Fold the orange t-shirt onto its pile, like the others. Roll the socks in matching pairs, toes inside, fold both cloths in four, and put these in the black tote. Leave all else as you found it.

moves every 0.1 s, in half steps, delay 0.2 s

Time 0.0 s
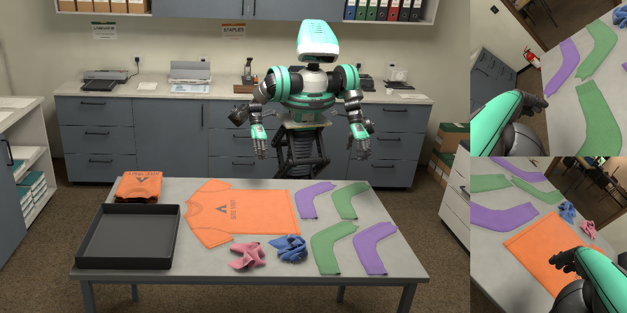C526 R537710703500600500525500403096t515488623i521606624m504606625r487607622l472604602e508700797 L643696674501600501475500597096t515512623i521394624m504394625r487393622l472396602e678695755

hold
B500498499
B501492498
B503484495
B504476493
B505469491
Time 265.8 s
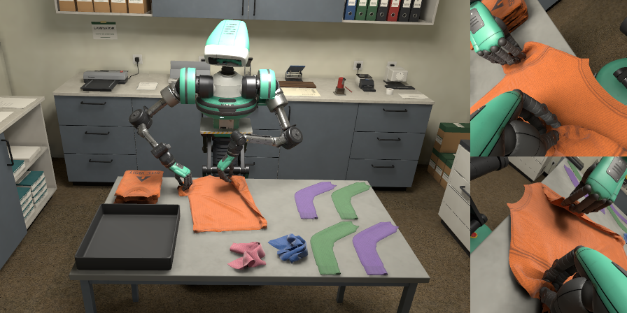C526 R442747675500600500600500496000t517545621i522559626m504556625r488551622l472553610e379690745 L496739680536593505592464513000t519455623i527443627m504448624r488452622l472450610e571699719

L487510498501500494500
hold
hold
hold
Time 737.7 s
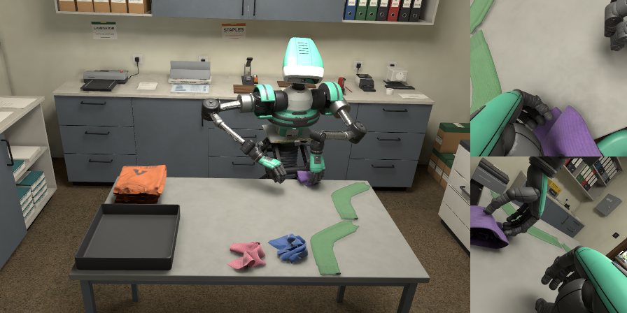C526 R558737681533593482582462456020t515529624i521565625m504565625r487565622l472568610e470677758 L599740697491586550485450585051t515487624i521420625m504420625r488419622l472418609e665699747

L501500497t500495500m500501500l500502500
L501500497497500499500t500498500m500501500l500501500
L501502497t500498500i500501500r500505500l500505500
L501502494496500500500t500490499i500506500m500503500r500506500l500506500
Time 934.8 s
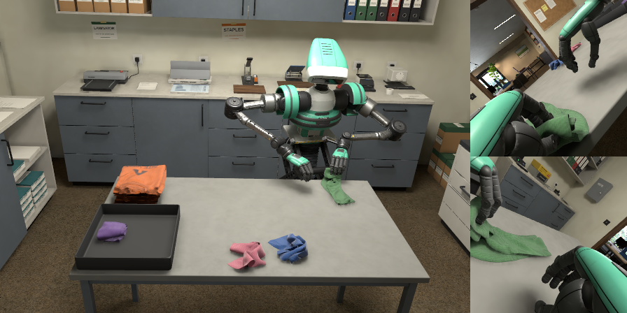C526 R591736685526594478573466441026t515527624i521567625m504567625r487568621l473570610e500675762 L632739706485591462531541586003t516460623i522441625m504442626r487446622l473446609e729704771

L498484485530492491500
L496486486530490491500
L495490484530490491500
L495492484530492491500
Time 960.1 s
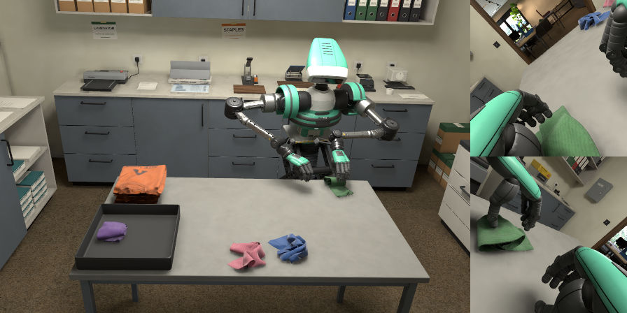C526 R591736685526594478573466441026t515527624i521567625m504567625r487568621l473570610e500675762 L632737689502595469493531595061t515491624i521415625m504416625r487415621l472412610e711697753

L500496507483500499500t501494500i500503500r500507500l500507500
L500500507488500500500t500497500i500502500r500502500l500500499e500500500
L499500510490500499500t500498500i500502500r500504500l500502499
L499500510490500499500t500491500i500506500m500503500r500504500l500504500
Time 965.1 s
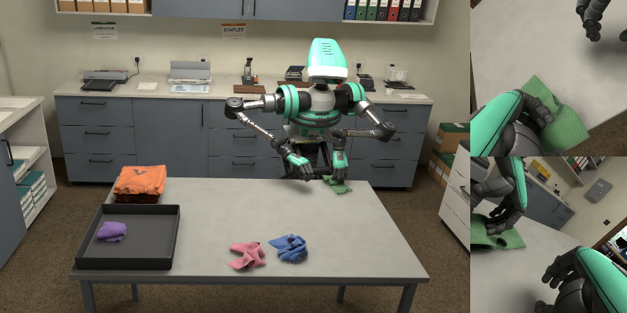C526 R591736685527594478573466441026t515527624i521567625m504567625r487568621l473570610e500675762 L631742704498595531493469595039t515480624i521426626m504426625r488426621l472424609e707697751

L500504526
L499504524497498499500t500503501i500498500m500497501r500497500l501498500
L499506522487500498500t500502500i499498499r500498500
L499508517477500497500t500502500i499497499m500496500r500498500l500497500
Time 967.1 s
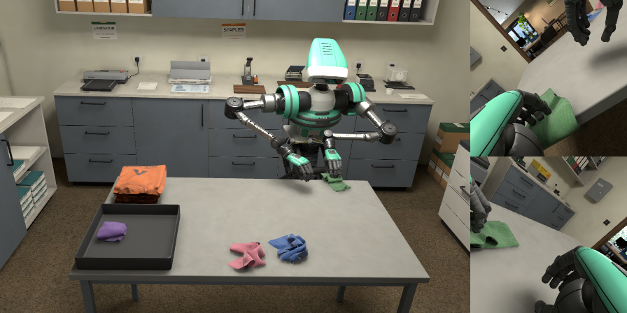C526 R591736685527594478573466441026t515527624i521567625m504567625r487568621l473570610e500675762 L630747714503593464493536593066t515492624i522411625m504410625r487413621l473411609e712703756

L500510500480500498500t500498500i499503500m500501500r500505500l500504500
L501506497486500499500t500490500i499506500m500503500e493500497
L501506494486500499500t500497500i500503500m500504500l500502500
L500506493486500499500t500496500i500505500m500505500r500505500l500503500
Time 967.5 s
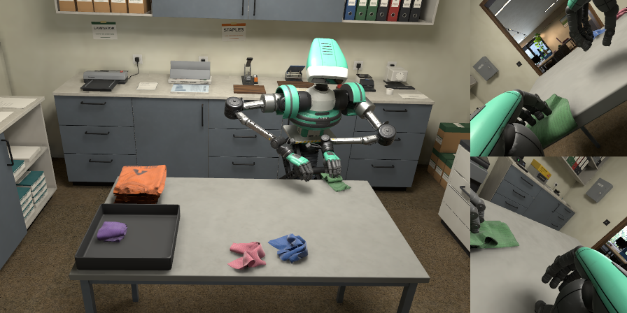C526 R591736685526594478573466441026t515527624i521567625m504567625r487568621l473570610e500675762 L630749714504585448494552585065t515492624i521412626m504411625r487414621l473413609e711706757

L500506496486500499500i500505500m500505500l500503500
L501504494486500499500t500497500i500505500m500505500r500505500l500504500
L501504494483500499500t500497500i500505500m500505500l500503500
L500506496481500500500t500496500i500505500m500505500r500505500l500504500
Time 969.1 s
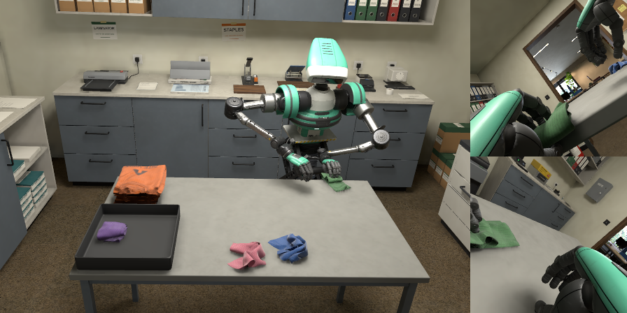C526 R591736685526594478573466441026t515527624i521567625m504567625r487568621l473570610e500675762 L630750710507558419496581558035t515475624i521425626m504424625r488427622l472426609e706714760

L501498502t500494499i500504500m500502500r500503500e507512512
L499496503498502501500t500499500i500505500m500505500r500504500l500502500e507512515
L499496503t500497500m500508500r500506500l500505500e506510513
L499496503i500506500m500505500
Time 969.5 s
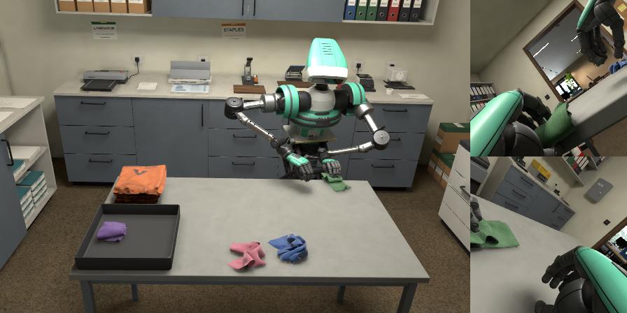C526 R591736685527594478573466441026t515527624i521567625m504567625r487568621l473570610e500675762 L631749710507558419496581558031t515472624i521426626m504426625r487429622l472428609e707715761

L499496503500500500500i500507500m500505500
Li500503499m500502499r500504499l500502500
Lt501487497i499508498m500505499r500504499l500503500
Lt502477493i499513496m500508498
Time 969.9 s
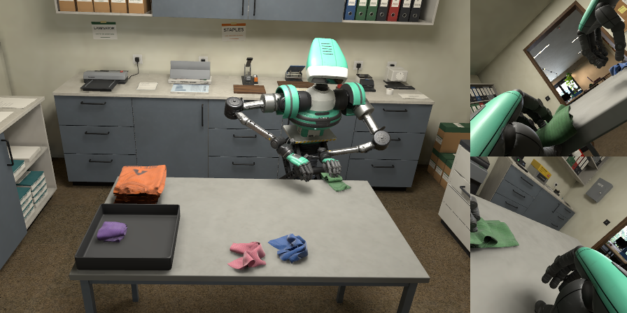C526 R591736685526594478573466441026t515527624i521567625m504567625r487568621l473570610e500675762 L630749710507557418496582557026t515472624i521431626m504431626r487433622l472433609e708716763

Lt502478492i499513496r500503500
L501500502t502486495i500512497r500504500l500502500
Lt502486494i500513496m500507497
Lt503481492i499516495m500509497
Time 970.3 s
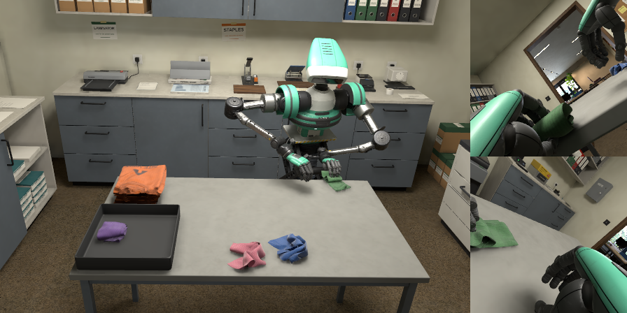C526 R591736685526594478573466441026t515527624i521567625m504567625r487568621l473570610e500675762 L631748710507557418496582557013t515461622i521433625m504433625r487435622l472436609e708716763

Lt503480491i499517495l500501500
hold
Lt503480491i499518495m501509497r501504499
Lm501510497l500501500
Li499518494
Lt503479491i499519494m500510497r500505499l500501500
Ll500501500
hold
Lt503478490m500511497r501507498l500501500
hold
Li499520494m501511496
L500502500l500501500
L500496500508500502500i499520493
L501488497518498503500m500511496
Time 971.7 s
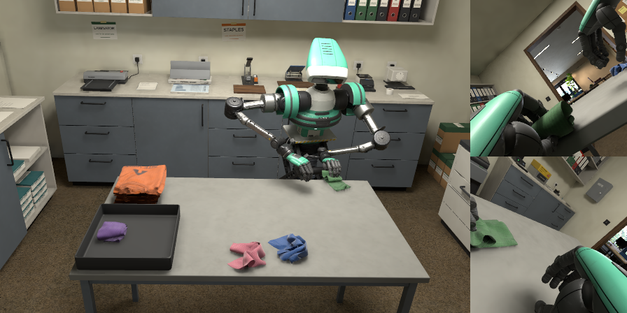C526 R591736685526594478573466441026t515527624i521567625m504567625r487568621l473570610e500675762 L631748710507557418496582557010t515460622i521434626m504435626r487438622l472439609e708716763

L501480494525498503500
L501476494531498505500r500506498
L502474492531498505500t504477489
L501474490531498505500e506482491
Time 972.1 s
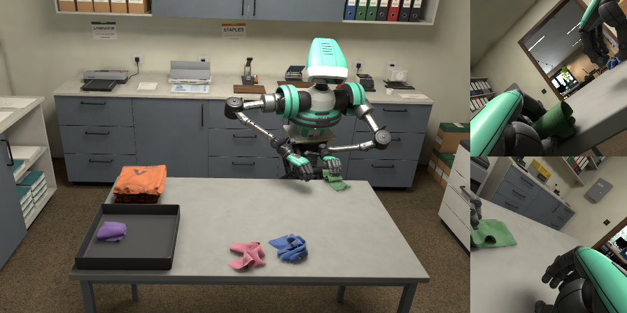C526 R591736685527594478573466441026t515527624i521567625m504567625r487568621l473570610e500675762 L631746709507568427494573568009t515460622i520435626m503436626r487440622l472440609e710714762

L501474490533498503500r501505498l501501500
L501476490533498503500
L502480487531498505500i500519494
L503480486531496505500
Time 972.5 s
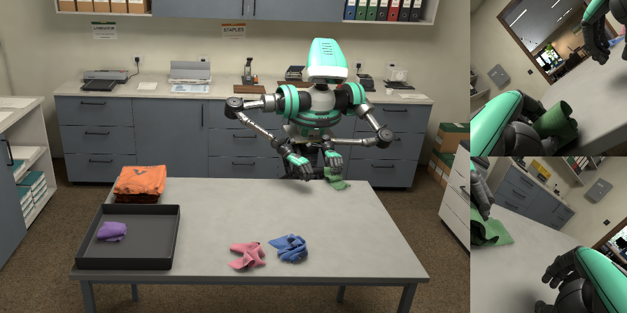C526 R591736685526594478573466441026t515527624i521567625m504567625r487568621l473570610e500675762 L631742708506582443491557582009t515460622i520436626m503437625r487442622l472440609e711712761

L502480485531496505500t503476489
L502482485531498505500t503475488i499519493m501510496l500501500e493484485
L504484483531498505500
L503484482531498505500t503474488
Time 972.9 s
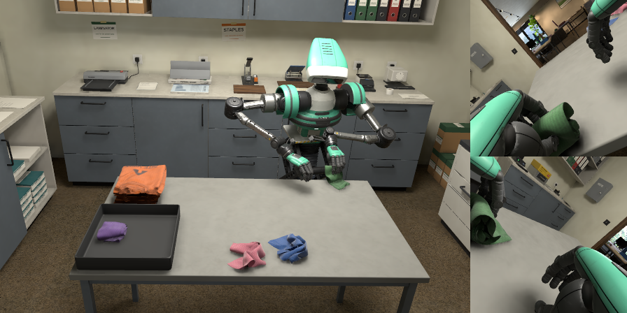C526 R591736685526594478573466441026t515527624i521567625m504567625r487568621l473570610e500675762 L631738706505593464488536592009t515461623i521437626m503437625r488443621l473441609e711710759

L503488482532496506500
L503490482531496505500
L504494483531498505500
L504496483532498506500
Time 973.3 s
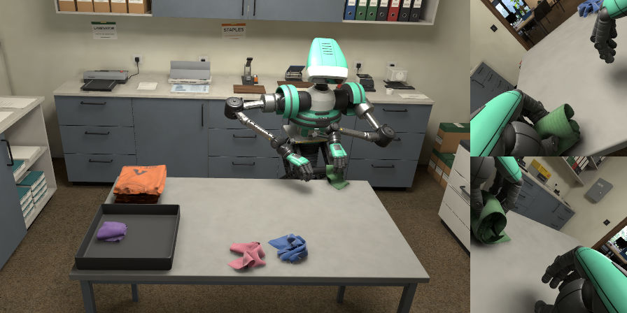C526 R591736685526594478573466441026t515527624i521567625m504567625r487568621l473570610e500675762 L632735702501599490484510598009t515462623i520438626m504439625r488443621l473442609e707707756

L504498483532496506500
L503500482531496505500
L503504482531498505500e481486484
L504504483532498506500e487476482
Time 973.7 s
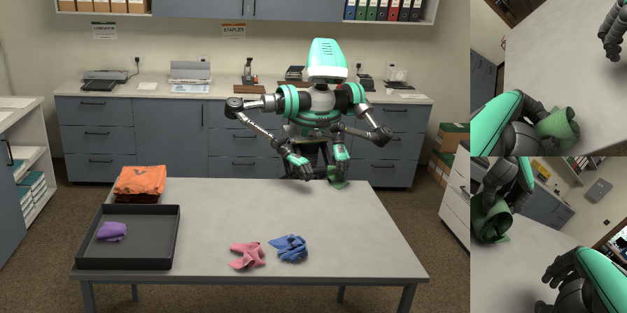C526 R591736685526594478573466441026t515527624i521567625m504567625r487568621l473570610e500675762 L633734700497599514482486597009t515462623i520439625m504439625r488443621l473442609e703706753

L504506483530496507500e490470480
L504506483530496507500l500501500e489466481
L503508486532496506500t503472487e486468481
L503510486530498507500e482470483
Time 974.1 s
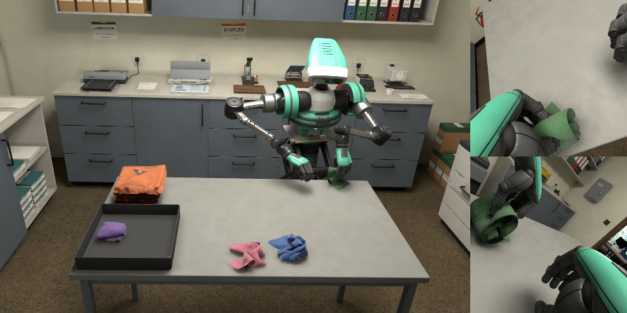C526 R591736685526594478573466441026t515527624i521567625m504567625r487568621l473570610e500675762 L633736697493593537481463591008t515463624i520439625m504440624r488444621l473442609e700700749

L503520486529498506500e479478485
L502522487528500507500e474488488
L502524492522500505500e476498491
L501516494514500503500
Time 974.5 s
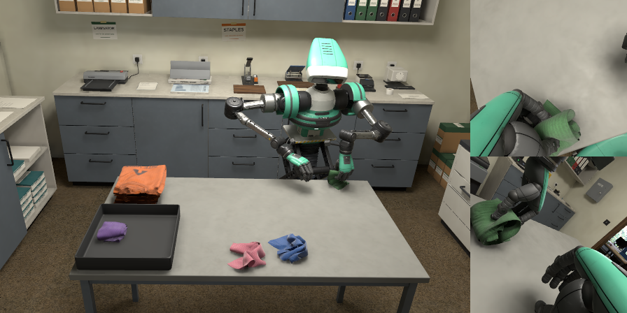C526 R591736685526594478573466441026t515527624i521567625m504567625r487568621l473570610e500675762 L633738695488583554482444581008t515463624i520439625m504440624r488444621l473443609e697696746

L501508497506500501500
hold
L501500502
hold
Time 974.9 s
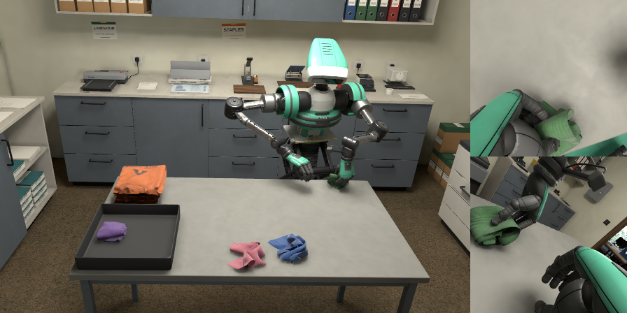C526 R591736685526594478573466441026t515527624i521567625m504567625r487568621l473570610e500675762 L633741694486576564484435574008t516463624i520439625m504440624r488444621l473443609e693695745

hold
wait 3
L500498500497502499500t503475489i500515495m500507498
L501498497494504499500t502478491i500513496m500506499r500501500
L501498497493504497500t501483494i500510497m500504499r500499500l500498500
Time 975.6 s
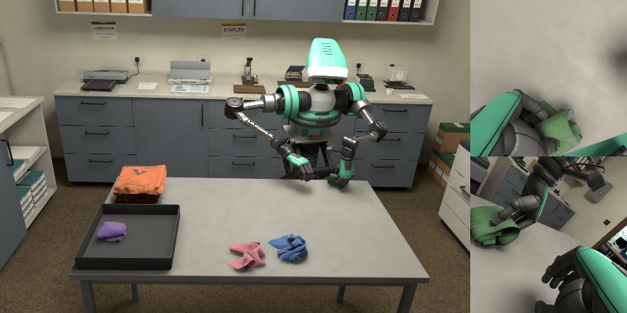C526 R591736685526594478573466441026t515527624i521567625m504567625r487568621l473570610e500675762 L634741694486576563484435574008t516463624i520440625m504440624r488444621l473443609e693696745

L499498498492504498500t500496499i500503499m500501500r500496501l500495500
L498498497490502499500t499505500i500498500m500497500r500493501l500493500
L501500497487502498500t499504500i500499500m500499500r500496500
L501500497487500498500t499508500i500495500m500495500r500494500l500493500
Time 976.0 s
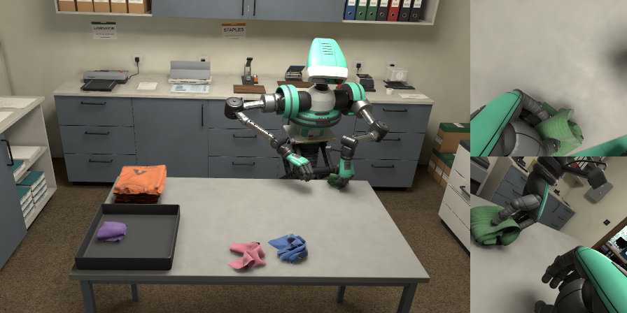C526 R591736685527594478573466441026t515527624i521567625m504567625r487568621l473570610e500675762 L634741693489580559485440578011t516465624i521439625m504439625r488441621l473440609e695695745

L502502496487500498500t500504500i500497500m501497500r500498500l500497500
L501502494489500497500t500508500i500493500m500494500r500494500l500494500
L501502494491500496500t500504500i500498500m500498500r500498500l500498500
L500500496489500497500t500508499i500495500m500495500r500494500l500494500
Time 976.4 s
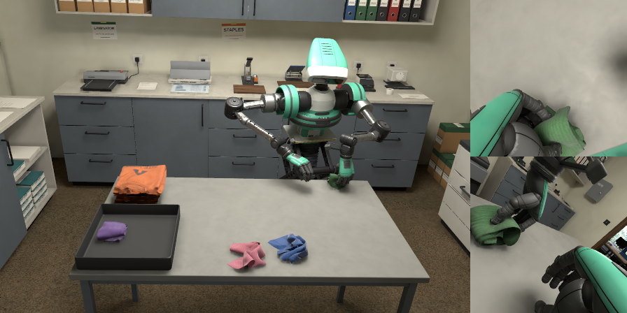C526 R591736685526594478573466441026t515527624i521567625m504567625r487568621l473570610e500675762 L634741692490585552485448584023t515473624i521435625m504435625r488435622l473433609e697696746

L501498497485500498500t500503500i500498500m500498500r500497500l500497500
L502498496485500498500t500505500i500495500m500494500r500494500l500494500
L502500496485500498500t500501500m500496500
L501500494487500498500t500503500i500494500m500494500r500494500l500494500
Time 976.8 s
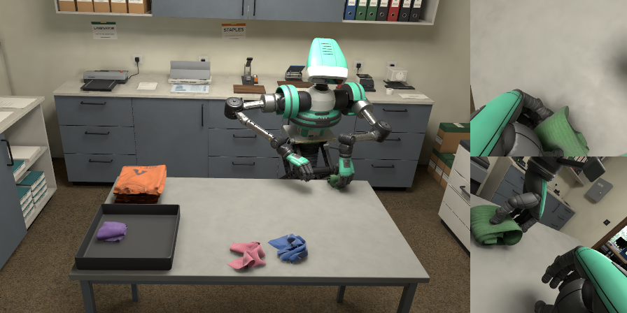C526 R591736685527594478573466441026t515527624i521567625m504567625r487568621l473570610e500675762 L634742691492589545484455588034t515480624i521430625m504430625r488430622l473428609e698696747

L500500496489500497500t501500500i500497500m500498500r500497500l500497500
L500500496489500497500t501505500i500495500m500495500r500495500l500495500
L501498494490500499500r500496500l500496500
Lt500505500
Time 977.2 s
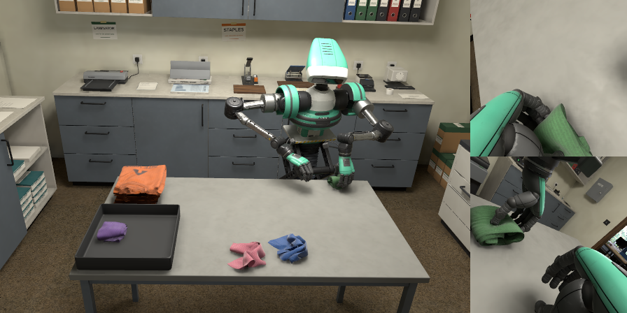C526 R591736685526594478573466441026t515527624i521567625m504567625r487568621l473570610e500675762 L634742689494594535483465592043t515482624i521424626m504425625r487424622l473422609e701696748

hold
Lt500501500
Lt500499500
hold
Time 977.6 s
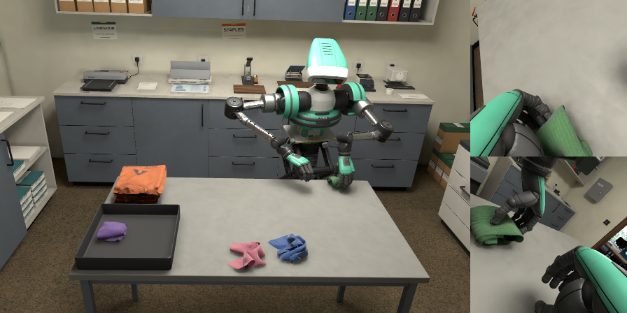C526 R591736685526594478573466441026t515527624i521567625m504567625r487568621l473570610e500675762 L635742688494595532483468593051t515487624i521421625m504421626r487420622l473418609e701697748

hold
L500498500492500498500t500501500i500498500m500498500r500498500l500498500
L500496500483500496500t500502500i500497500m500497500r500497500l500497500
L500494500481500495500t500503500i500496500m500496500r500496500l500497500
L499494498482500497500r500498500l500498500
L501496497487500498500t500502500r500499500
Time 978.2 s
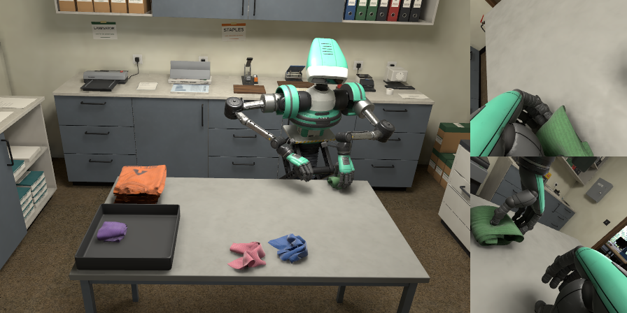C526 R591736685526594478573466441026t515527624i521567625m504567625r487568621l473570610e500675762 L635741688496597524482475595054t515488624i521419625m504419625r487418622l472416609e702697748

hold
hold
hold
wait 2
L499496503489500497500t500499501m500501500
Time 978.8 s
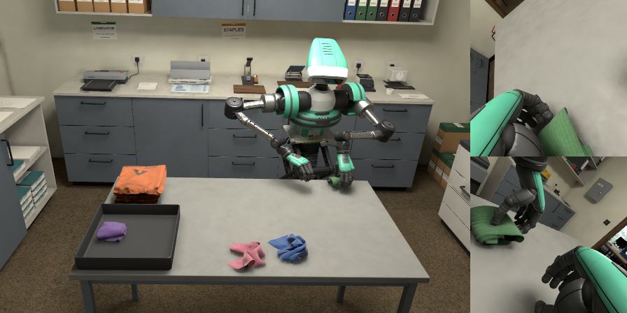C526 R591736685526594478573466441026t515527624i521567625m504567625r487568621l473570610e500675762 L635741687497598517482483597058t515490624i521417625m504417625r487417622l472414609e704697749

L499492506478500495500
L500490507474502495500t500498500e519494507
L500490507474502495500
L499490506472502496500
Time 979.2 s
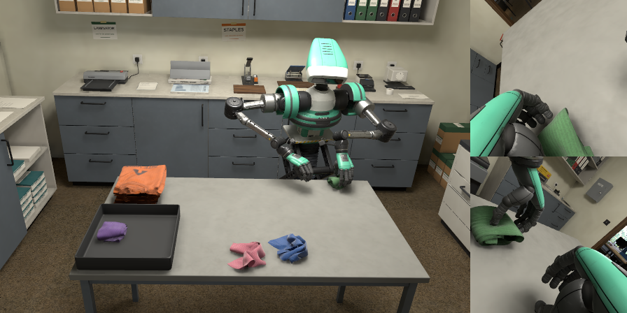C526 R591736685527594478573466441026t515527624i521567625m504567625r487568621l473570610e500675762 L635739688500600504483496598057t515489625i521417625m504417626r487417622l472414609e706697750

L499494506472500496500t500501500m500499500r500499500
L499494506474500495500
L499492506474502495500t500502500i500498500m500498500r500498500l500499500
L500492504475502497500t500502500r500499500
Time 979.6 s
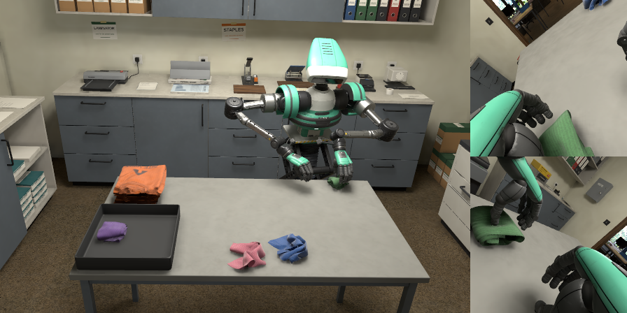C526 R591736685526594478573466441026t515527624i521567625m504567625r487568621l473570610e500675762 L635738688503599484484517597057t515489625i521417625m504417625r487416622l472414609e709697752

L500492504476502496500t501504500i500497500m500497500r500498500l500498500
L499494506476502496500m500498500l500498500e506498501
L499494506476500496500t500501500i499500500m500501500r500502500l500502500
L499496506482500497500t500493500i500503500m500503500r500507500l500507500
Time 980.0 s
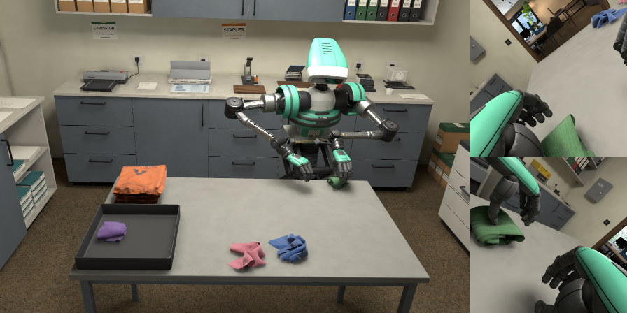C526 R591736685526594478573466441026t515527624i521567625m504567625r487568621l473570610e500675762 L635736688505595468486533593062t515492625i521415626m504415625r487414622l472412609e711698753

L498498508487500498500t500498500i500502500m500502500r500502500l500501500
L501502509492500498500t500496500i500505500m500504500r500502500l500501499
L501500509492500498500t500494500r500504500l500504500
L498500508490500499500t500499500i500502500m500502500r500502500l500501500
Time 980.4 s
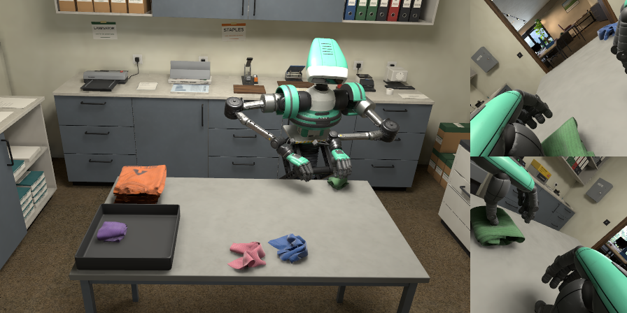C526 R591736685527594478573466441026t515527624i521567625m504567625r487568621l473570610e500675762 L634735689507590456487544589058t515489625i521416626m504417626r487418622l472415610e711698753

L498502508487500498500t500496500i500505500m500505500r500505500l500504500
L499502510487500498500t500496500i500505500m500505500l500504500
L499502510487500498500i500505500m500505500r500505500l500504500
L499502510485500498500t500496500i500505500m500505500r500504500l500504500
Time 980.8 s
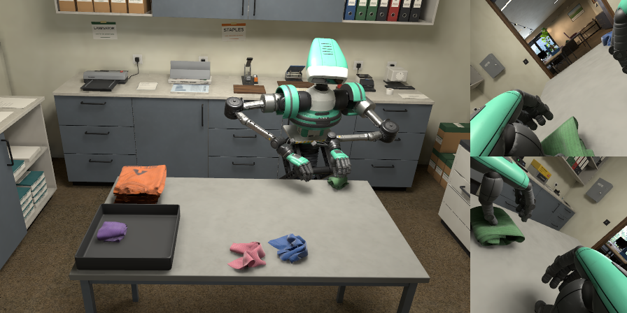C526 R591736685526594478573466441026t515527624i521567625m504567625r487568621l473570610e500675762 L634735691508585448487552584046t515484625i521423626m504423626r487423622l472421609e711700754

L499502510483500496500t500496500i500506500m500505500r500505500l500504500
L499502510482500497500t500496500m500505500l500504500e494502499
L499502510479500496500t500496500i500505500m500505500r500505500l500504500
L496502509477500497500t500495500r500503500l500504500
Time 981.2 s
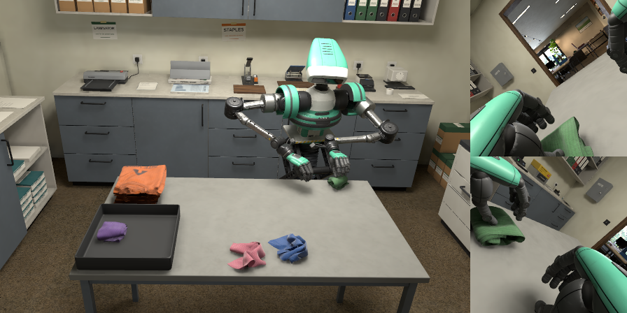C526 R591736685526594478573466441026t515527624i521567625m504567625r487568621l473570610e500675762 L634735693509579440489561578036t515480625i521429626m504428626r487428622l472425609e711701754

L496504509480500498500t500494499i500504499m500502499r500506500l500507500
L499502506497500499500t501486497i500508498m500504499r500507500l500508500
L501502502515500502500t499500500i500501500m500501500r500502500l500502500
L502502499525500503500t500498500i500501500m500501500r500503500l500503500
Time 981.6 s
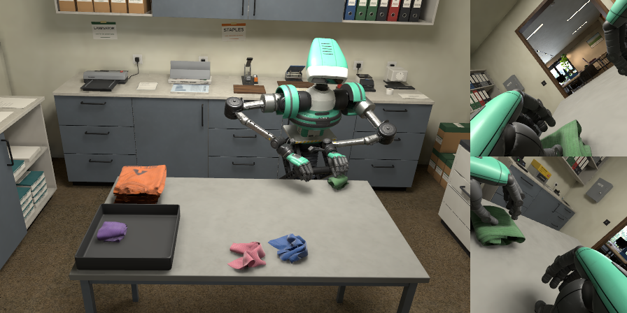C526 R591736685526594478573466441026t515527624i521567625m504567625r487568621l473570610e500675762 L634736694510570429490572569025t515473624i521434625m504432625r487434622l472432609e710703754

L500502500528500504500t499504501i500498501r500497500l500498500e506488499
L500500500531500505500t500498500i500501500m500501500r500503500l501503500
L500500500531500505500t500502501i500499501r500498500l501497500
L500500500531500505500i500499500l500498500
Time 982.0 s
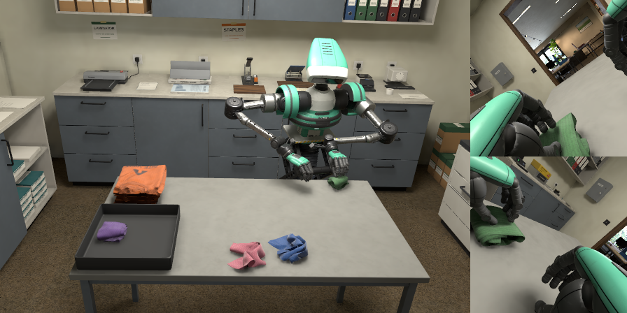C526 R591736685526594478573466441026t515527624i521567625m504567625r487568621l473570610e500675762 L634737695508584446488555583021t515470624i521435625m504434625r487436622l472434610e711701755

L502500499531500505500
L501502497531500505500t500501500
L501502497531500505500e499490494
L499502498531500505500
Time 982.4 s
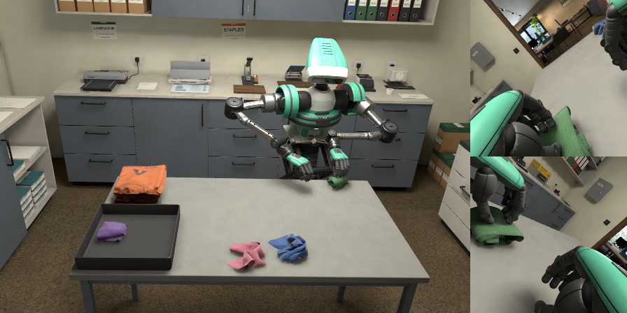C526 R591736685526594478573466441026t515527624i521567625m504567625r487568621l473570610e500675762 L634737695506593464486537592022t515472625i521435625m504435625r487434622l472432610e711700754

L501502497531500505500t500501500i500499500m500499500r500499500l500499500
L500504500531500505500
L500504500529500506500t500502500i500499500m500498500r500498500l500498500
L500504500529500506500
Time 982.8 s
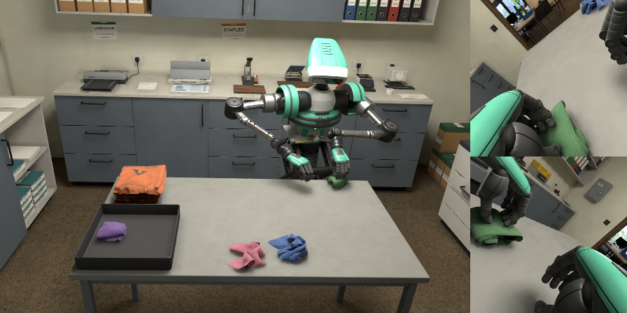C526 R591736685526594478573466441026t515527624i521567625m504567625r487568621l473570610e500675762 L634739696502599489485511598023t515472624i521434625m504434625r487434622l472431610e710699753

L501504497528500504500t500502500i500498500m500498500r500497500l500498500
L501504497526500505500r500498500e490492492
L501506497526500505500t500503500i500497500m500497500r500497500l500497500
L502508499526500505500
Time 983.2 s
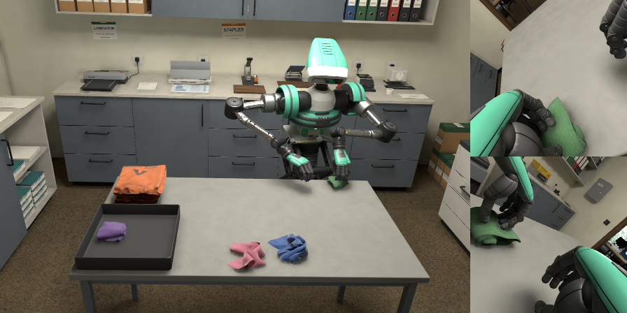C526 R591736685526594478573466441026t515527624i521567625m504567625r487568621l473570610e500675762 L633740696499600508485492599027t515474624i521432625m504432625r487431622l472430610e708699752

L500510500525500503500t500503500i500498500m500497500r500498500l500498500
L500510500524500504500t500503500i500497500m500496500r500498500l500498500
L500510500521500504500m500496501r500498500
L500506500513500502500r500498500
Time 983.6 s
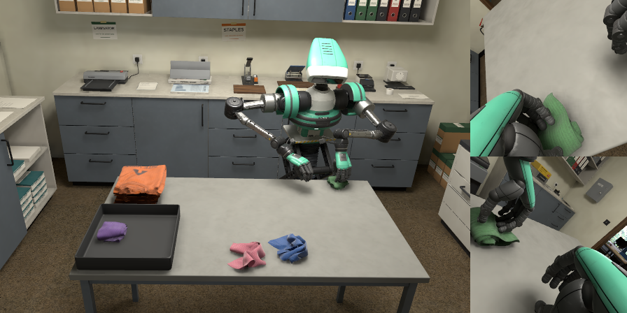C526 R591736685526594478573466441026t515527624i521567625m504567625r487568621l473570610e500675762 L633741697496596529486470594033t515477624i521429625m504429625r487429622l472427610e705698750

Li500499500r500498500
hold
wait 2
Li500499501
L499502506r501499500l500499500
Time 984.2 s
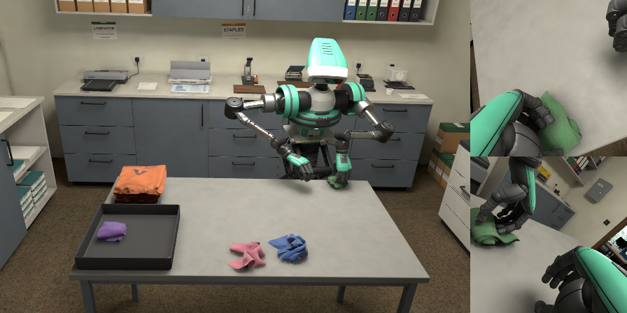C526 R591736685526594478573466441026t515527624i521567625m504567625r487568621l473570610e500675762 L633742697495594535486465593036t515479624i521428625m504427625r487427622l472426610e704698750

L499502514
L499504522497500499500i500499500m500498501r500498500
L499504524
L496504524497500499500t500501500i500499500m500498501l500499500
L496504524497500499500r500499500
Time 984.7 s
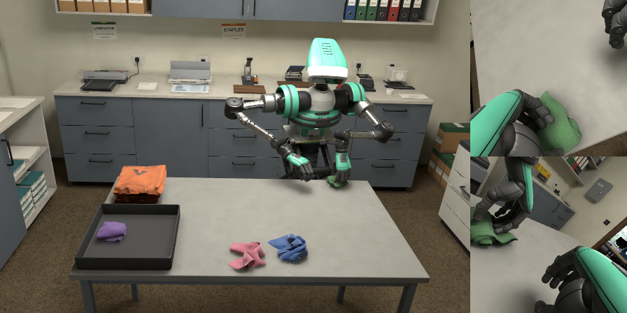C526 R591736685527594478573466441026t515527624i521567625m504567625r487568621l473570610e500675762 L633742699495594534486466593037t515479624i521427626m504427625r488426622l472425610e705699750

L497504525497500499500i500499499m500498500r500499500
L497504525t500501500
L497504525497500499500i500498500m500498500r500498500l500499500
L497504525
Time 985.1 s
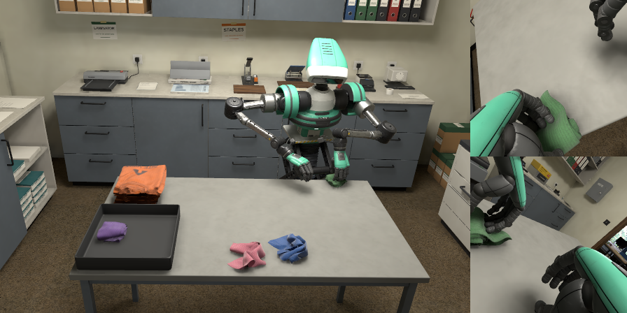C526 R591736685527594478573466441026t515527624i521567625m504567625r487568621l473570610e500675762 L632742704496595531486468594038t514479624i521426626m504426626r488425621l472424610e706700752

L499504524t501501500m501498501l500499500
L497504523498500501500e509498504
L496504521492500498500t500503500i500498500m500496501r500497500l500497500
L499506517482500497500i500497500
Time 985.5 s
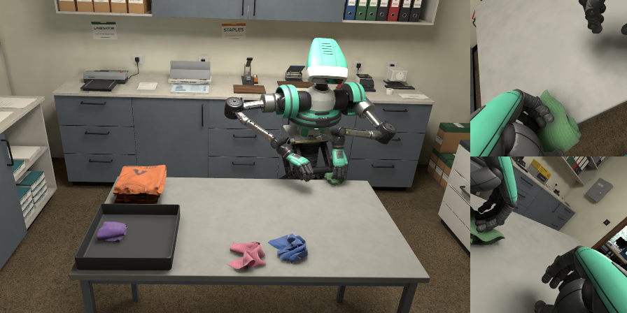C526 R591736685527594478573466441026t515527624i521567625m504567625r487568621l473570610e500675762 L632742709496595530486470594041t515480624i521425625m504424625r488424621l472423610e708701753

L499508514475500497500t500504500i500495500m500494500r500496500l501496500
L498510513475500497500r500497500
L498510513476500496500t500504500i499495500m500494500r500495500l500496500
L498510513476500496500
